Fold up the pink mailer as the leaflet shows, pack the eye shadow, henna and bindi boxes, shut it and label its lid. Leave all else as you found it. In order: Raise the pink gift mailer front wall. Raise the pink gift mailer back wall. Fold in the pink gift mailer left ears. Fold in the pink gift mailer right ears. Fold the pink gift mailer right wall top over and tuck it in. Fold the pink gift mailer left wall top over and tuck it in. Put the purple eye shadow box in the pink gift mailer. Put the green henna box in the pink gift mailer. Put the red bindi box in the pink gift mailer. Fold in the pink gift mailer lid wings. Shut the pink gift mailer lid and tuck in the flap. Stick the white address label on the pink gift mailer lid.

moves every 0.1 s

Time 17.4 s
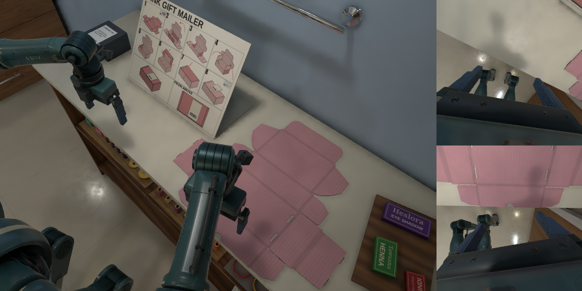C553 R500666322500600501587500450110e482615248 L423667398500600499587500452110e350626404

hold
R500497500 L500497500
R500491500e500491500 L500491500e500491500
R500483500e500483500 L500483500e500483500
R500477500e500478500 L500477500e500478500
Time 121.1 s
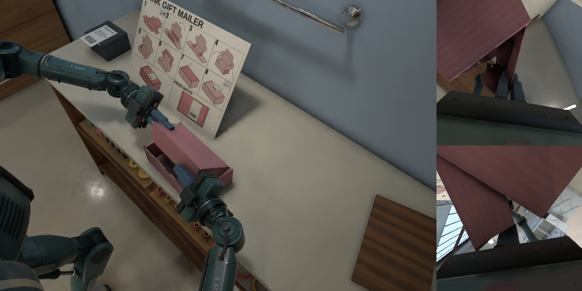C553 R477666352445512582444568453000e488657235 L470663379573512433551425542007e357639422

R498517497 L492510493512502485500
R497513496 L493510493511502485500e491522492
R497509496 L495511494510502487500e492525490
R497506496 L495511494509502488500e494523490
R497504497 L496510495508502490500e496518491
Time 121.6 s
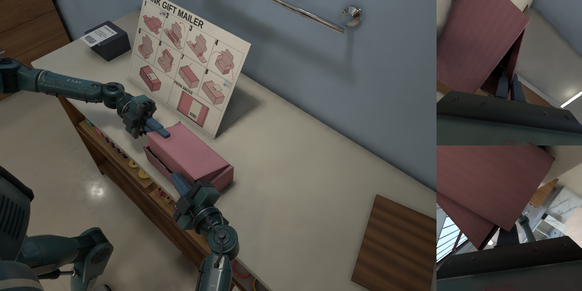C553 R475672350445513582444568452000e486659233 L467668377575507435531408526007e352650418

R497502496500501500500 L497509496507502493500e497514493
R496492493497502502500 L498506497504501496500
R495481491493502505500
R498473495485504507500
R503471503478507509500
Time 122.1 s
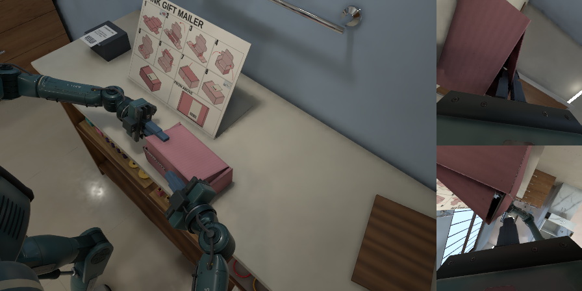C553 R473663348448523582437555445000e489651229 L467669376575507435527406521007e351654416

R508481515475509509500
R511494522474510509500 L500500499500501500515
R509506520479508507500
R506513513486505504500 L501499500
R503510506493503502500 L501498500e500504497
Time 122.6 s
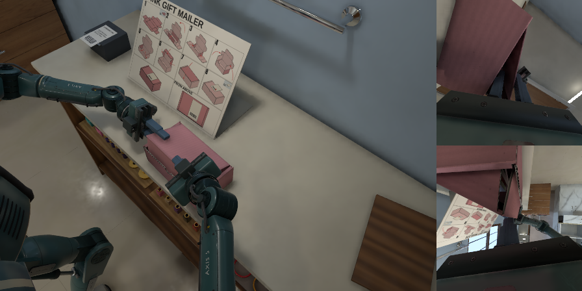C553 R477663356454546576424525440000e498638239 L467669376575507434527406520022e352654416

R501505502 L498497502e496506496
L485497514e483505496
L472496527e470504495
L464496534e465504493
R500503500 L465498532e468503492
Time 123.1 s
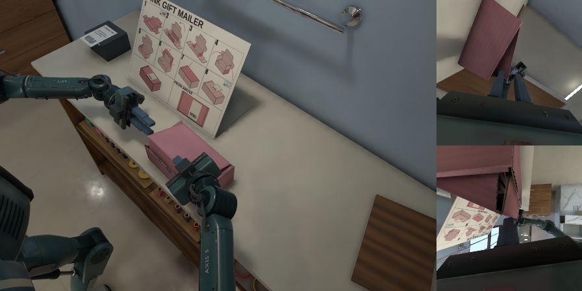C553 R477664356455546576423524440000e498638240 L454667387575507434527406520022e341656413

R498509498 L478499520e481501495
R496516497
R496519497 L500500501
R497518498
R498515499
